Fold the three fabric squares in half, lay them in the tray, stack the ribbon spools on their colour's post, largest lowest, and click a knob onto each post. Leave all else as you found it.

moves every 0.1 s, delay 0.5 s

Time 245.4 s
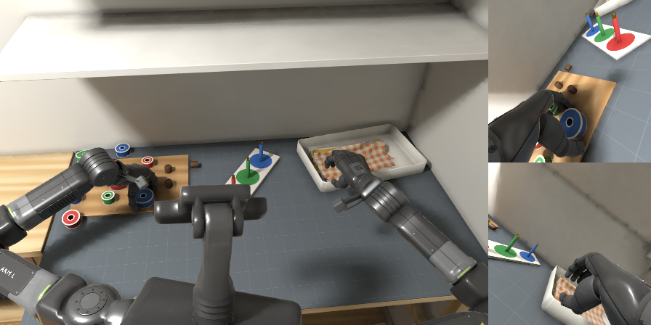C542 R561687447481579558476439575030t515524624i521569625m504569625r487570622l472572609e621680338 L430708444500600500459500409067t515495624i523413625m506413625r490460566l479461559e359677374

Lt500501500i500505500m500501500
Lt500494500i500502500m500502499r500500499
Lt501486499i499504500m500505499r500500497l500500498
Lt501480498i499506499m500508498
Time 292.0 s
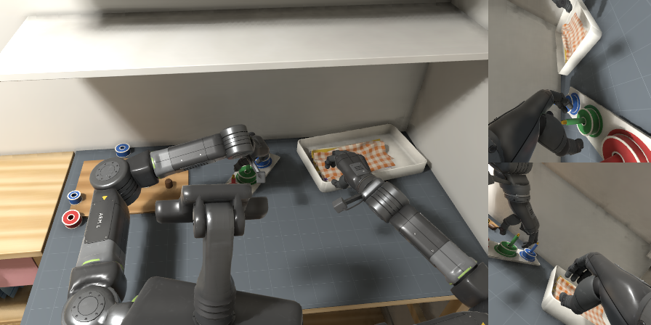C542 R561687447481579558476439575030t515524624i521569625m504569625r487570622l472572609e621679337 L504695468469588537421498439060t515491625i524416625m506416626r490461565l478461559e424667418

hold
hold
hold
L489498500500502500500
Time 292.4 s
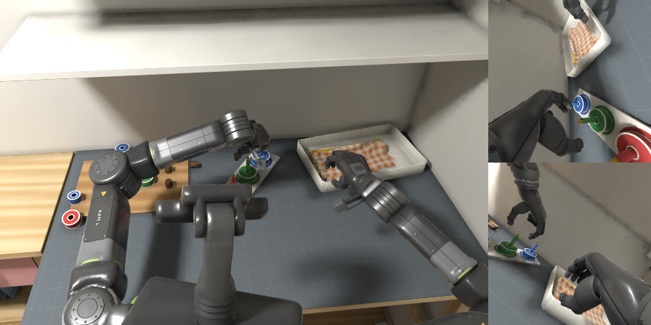C542 R561687447481579558476439575030t515524624i521569625m504569625r487570622l472572609e621680337 L504686468469588537421498439060t515491625i524416625m506416626r490460566l478461560e425662417

L478497500500504500500
L462496502500506499500
L453496503501508499500
L447496504501509499500e450508488
L447497504501509500500e452508485
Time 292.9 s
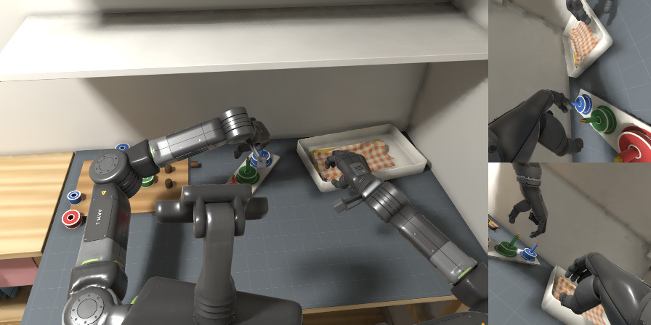C542 R561688447481579558476439575030t515524624i521569625m504569625r487570622l472572609e621680337 L503685468470588537421498439060t515491625i524416625m506416626r490460566l478461560e425662417

L447498505501509500500e455509483
L447499507501510500500e457511481
L446500508501510500500
L447501509500510500500
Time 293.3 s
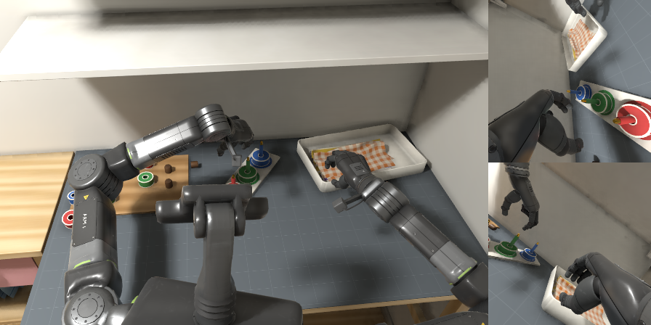C542 R561687447481579558476439575030t515524624i521569625m504569625r487570622l472572609e621680337 L487684470474588540415499447060t515491625i524416625m506416626r490460566l478461560e409665415

L447502510501509500500
L449504511501509500500
L448505512501509500500
L449505512501509500500
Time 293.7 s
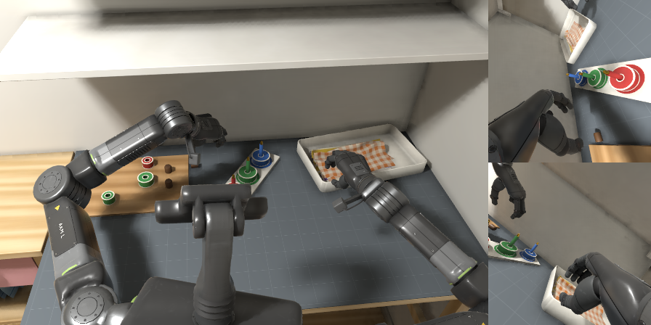C542 R561687447481579558476439575030t515524624i521569625m504569625r487570622l472572609e621679337 L468684472480587545409500458060t515491625i524416625m506416626r490460566l478461560e392669408

L449505513501509501500e483505485
L450506514501509501500e487503488
L450508515501509501500
L451509516500509500500
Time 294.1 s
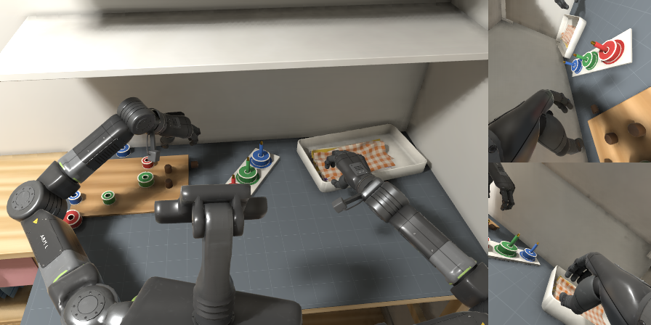C542 R561687447481579558476439575030t515524624i521569625m504569625r487570622l472572609e621679337 L449685477485587548405500470060t515491625i524416625m506416626r490460566l478461560e381673400

L451511518500509500500
L453512519500508500500
L456516520500507501500
L459518520501506501500
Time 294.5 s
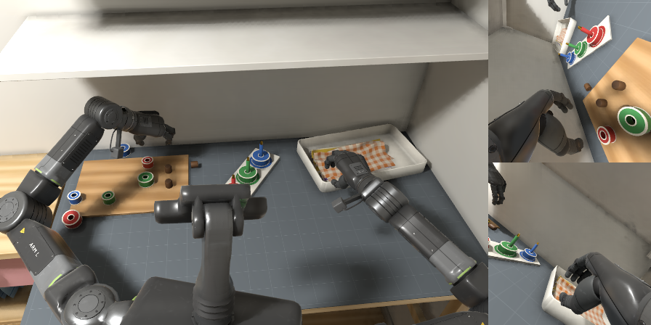C542 R561687447481579558476439575030t515524624i521569625m504569625r487570622l472572609e621679337 L430688483491586550402500481060t515491625i524416625m506416626r490460566l478461560e375675395

L468516516501505501500
L478512511500504500500
L490505505
hold
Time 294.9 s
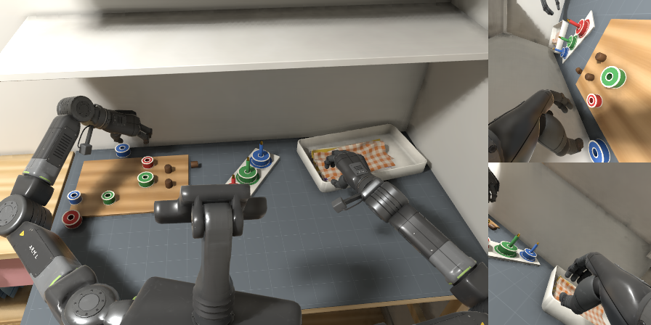C542 R561687447481579558476439575030t515524624i521569625m504569625r487570622l472572609e621679337 L412693490496586551400501492060t515491625i524416625m506416626r490460566l478461560e376677396

hold
L500498499
hold
hold
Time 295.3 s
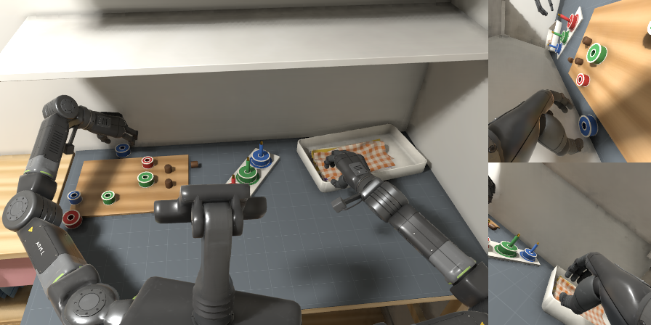C542 R561687447481579558476439575030t515524624i521569625m504569625r487570622l472572609e621679337 L403699495500586551400501498060t515491625i524416625m506416626r490460566l478461560e381677400

L500499499501501501500
L500501500502503501500
L500504501503505500500
L500506501503505500500
L499506501502504500500
L500505501502504500500
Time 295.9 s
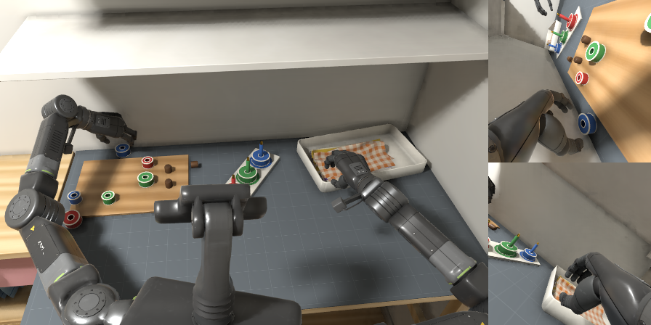C542 R561687447481579558476439575030t515524624i521569625m504569625r487570622l472572609e621679337 L403699496499586551400500498060t515491625i524416625m506416626r490460566l478461560e381677400

L500504501502504500500
L500505501502504500500
L500505500
L500505500
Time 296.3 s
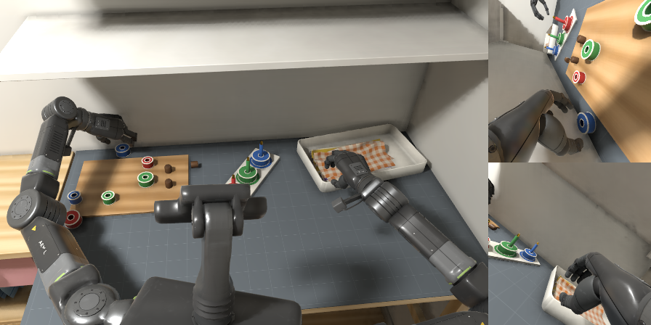C542 R561687447481579558476439575030t515524624i521569625m504569625r487570622l472572609e621679337 L402701496502584554400500504060t515491625i524416625m506416626r490460566l478461560e381678401

L500505500
L500505500501501501500
L500505500
L500505500
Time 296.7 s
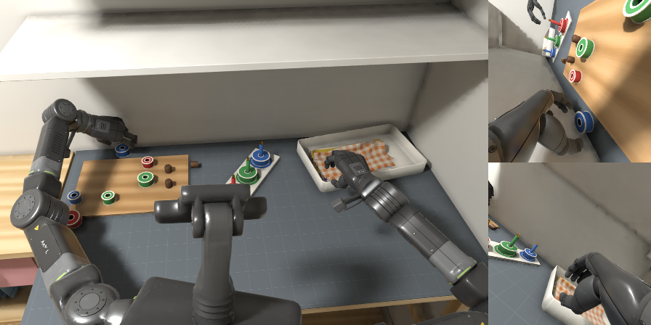C542 R561687447481579558476439575030t515524624i521569625m504569625r487570622l472572609e621679337 L402703497505583556400500508060t515491625i524416625m506416626r490460566l478461560e383679402

L500505500
L500505499
L500505499
L500505499
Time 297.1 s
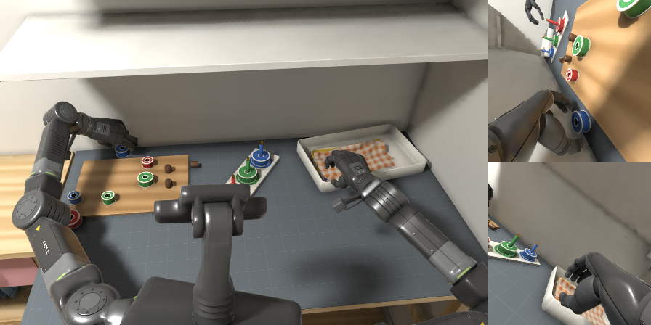C542 R561687447481579558476439575030t515524624i521569625m504569625r487570622l472572609e621679337 L402706498505583556400499509060t515491625i524416625m506416626r490460566l478461560e383680402

L500504500
hold
hold
hold
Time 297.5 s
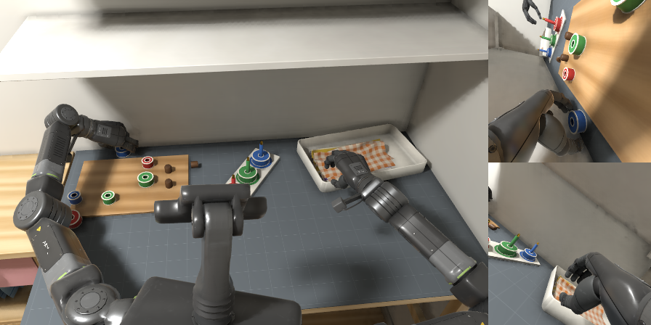C542 R561687447481579558476439575030t515524624i521569625m504569625r487570622l472572609e621679337 L402708498504583556400499509060t515491625i524416625m506416626r490460566l478461560e383681402

L501499499
Lt500496500i500504500m500505500
Lt500495500i500505500
Li500505500m500505500
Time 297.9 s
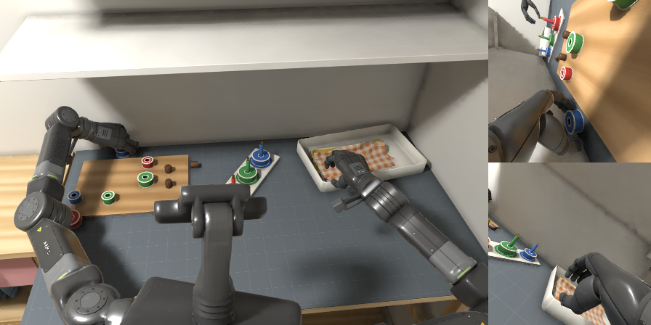C542 R561687447481579558476439575030t515524624i521569625m504569625r487570622l472572609e621679337 L402709498505583556400499509060t515491625i524416625m506416626r490460566l478461560e383681402

Lt500496500i500505500m500506500
Lt500496500i500505500m500506500
Lt500496500i500505500m500506500
Lt500496500i500505500m500506500
Lt500501500i500505500m500501500
Li500506500m500500499
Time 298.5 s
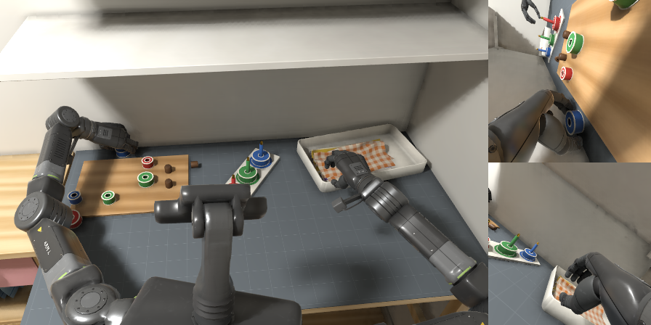C542 R561687447481579558476439575030t515524624i521569625m504569625r487570622l472572609e621679337 L402709498505583556400499509050t515486625i523420626m506421626r490460566l478461560e383681402

Lt500496500i500501500m500503499
Lt501487498i500503499m500507498r500500498l501500498
Lt501481497i500506499m500509498r500500497
Lt501481496i500508498m500510497r500500497l501500497
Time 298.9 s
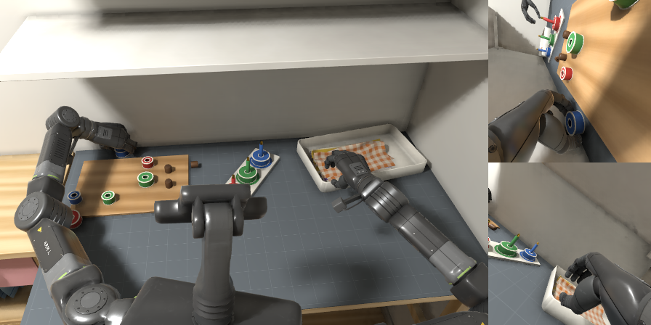C542 R561687447481579558476439575030t515524624i521569625m504569625r487570622l472572609e621679337 L402709498505583556400499509043t515484625i523424626m506427626r490460566l478461560e383681402

Li500510498m499511497r500500497
Lr500500497l501500498
Lr500500497l501500498
Li499509499r500500497l500500498
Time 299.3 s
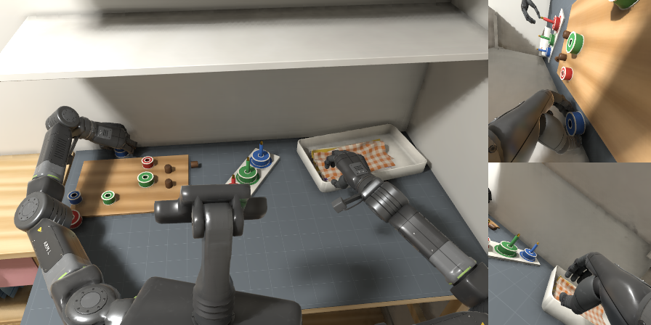C542 R561687447481579558476439575030t515524624i521569625m504569625r487570622l472572609e621679337 L402709498505583556400499509041t515483625i523425626m506427625r490460565l479461559e383681402

hold
Lt501483497i499508499m500510497r500499497l500500498
Lt500487498i500506499m500508498l500499498
L500493498e499494500
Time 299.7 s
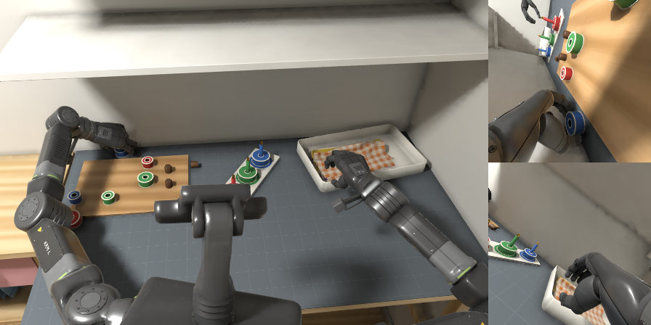C542 R561687447481579558476439575030t515524624i521569625m504569625r487570622l472572609e621679337 L402709498505583556400499509040t515482624i524426625m506428625r490460561l479461555e383681402

L501485496t500486498r500499499l500499499
L506473493i499506499l500499499
L515465490r500499499
L524464488500499500500t501486498r499499499l500499499
L531469487500497500500
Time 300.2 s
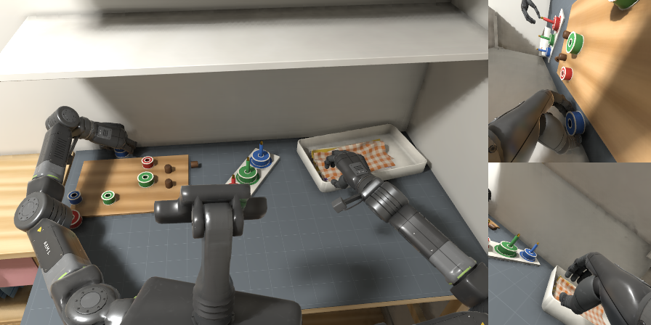C542 R561687447481579558476439575030t515524624i521569625m504569625r487570622l472572609e621680337 L402709498505583556400499509041t515483624i524426626m506428626r490459557l479460552e383681402

L536474487500494500500
L539478487500491500500
L541480487500487499500
L542483487500485499500e497493497
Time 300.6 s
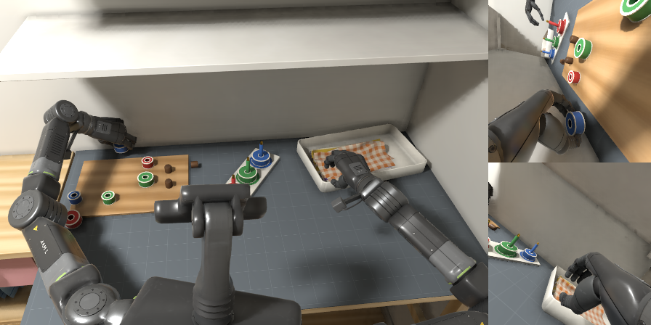C542 R561687447481579558476439575030t515524624i521569625m504569625r487570622l472572609e621680337 L405700496504583556400499509041t515483624i523426626m506428626r490458557l478459551e381677400

L543485488500484500500
L544487490500484500500
L545489491501484500500
L545491493501484500500
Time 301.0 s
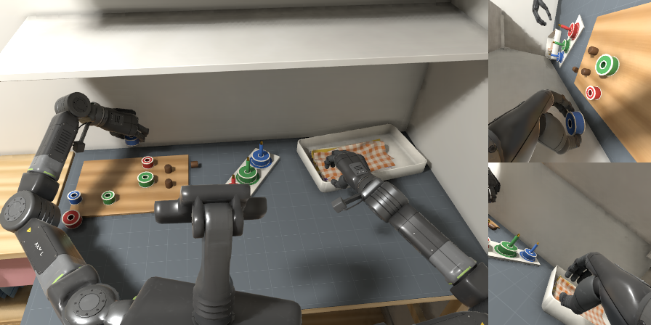C542 R561687447481579558476439575030t515524624i521569625m504569625r487570622l472572609e621680337 L419691491499583556400499500041t515483624i523426626m506428626r490458556l478458551e378676398

L546492494501484500500
L546494496500485499500e525489518
L546495497500486499500
L545495497500487500500
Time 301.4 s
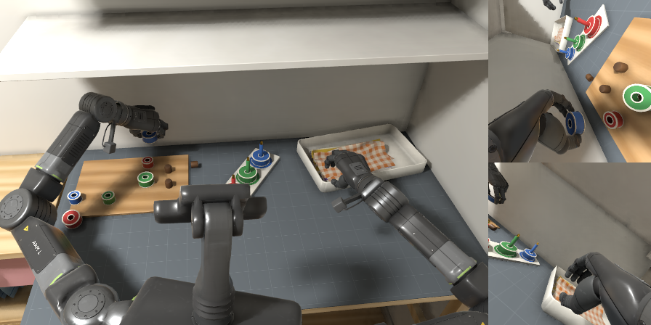C542 R561687446481579558476439575030t515524624i521569625m504569625r487570622l472572609e621679337 L434686487487583555402498479041t515483624i523426626m506428626r490458556l478458551e379673399

L546496498500487500500
L545497499500487500500
L545497499500487500500
L545497499500488500500
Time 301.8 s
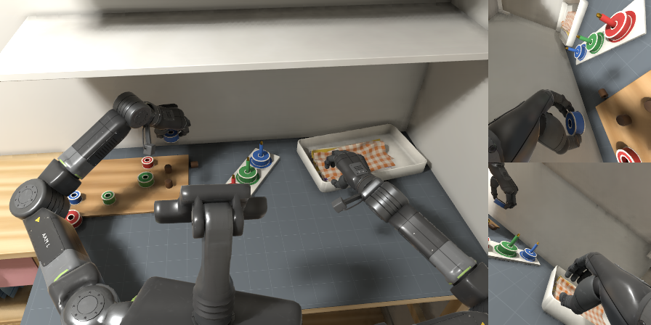C542 R561687447481579558476439575030t515524624i521569625m504569625r487570622l472572609e621679337 L451683486477582552408499460041t515483624i523426626m506428626r490458556l478458551e388670405

L544497500500488500500e546488513
L544497501501488500500
L545497501501489500500
L545498501501490500500
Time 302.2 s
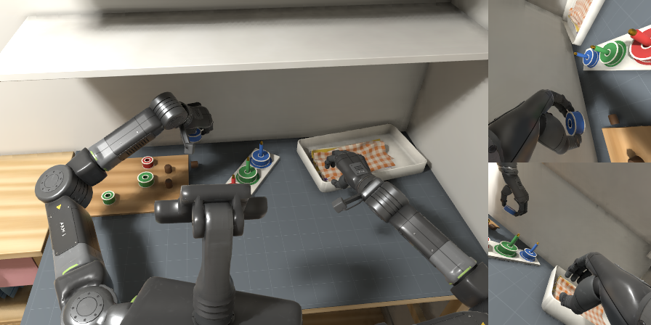C542 R561687447481579558476439575030t515524624i521569625m504569625r487570622l472572609e621679337 L468682485468583546417499445041t515483624i523426626m506428626r490458556l478458551e403666412

L544499502500491500500
L544501502500491500500
L544503502500492500500
L543505502501493500500t501485497m500509497r500499500
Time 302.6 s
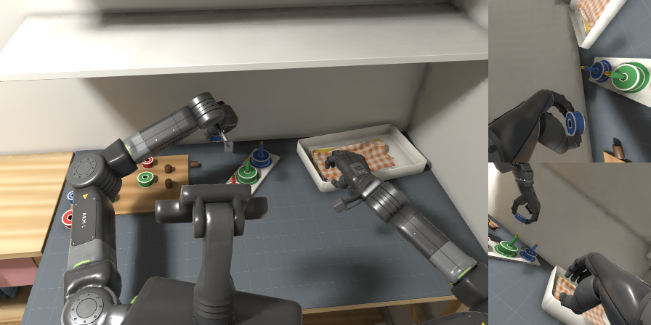C542 R561688447481579558476439575030t515524624i521569625m504569625r487570622l472572609e621680337 L485682485461582541426498432041t515483624i523426626m506428626r490458556l478458551e421662417

L535505502501495500500t501483497i499508499m500510497
L525504502501497500500t501481496i499508498e536496491
L512502501501498499500t501483497e519494494
Lt500487498i500505499m500508498
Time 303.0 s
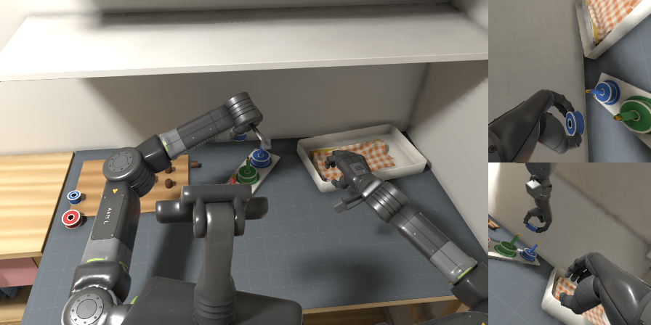C542 R561687447481579558476439575030t515524624i521569625m504569625r487570622l472572609e621679337 L502682486456583535435498424041t515483624i523426626m506428626r490458556l478458551e442660417

hold
hold
L499499499
L499499499
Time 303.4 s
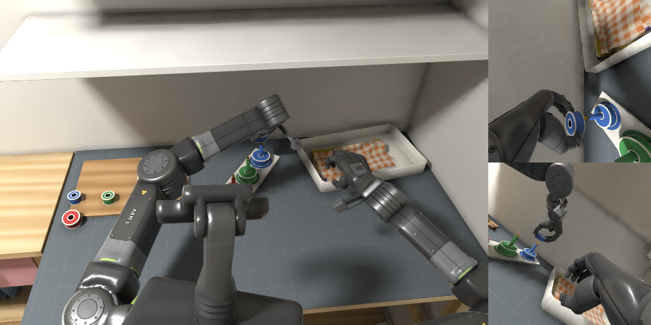C542 R561688447481579558476439575030t515524624i521569625m504569625r487570622l472572609e621679337 L515684487453582532440498420040t515483624i523426625m506428625r490457556l478458551e456658414

L497498501
L496499503
L495499505
L495500505500500501500
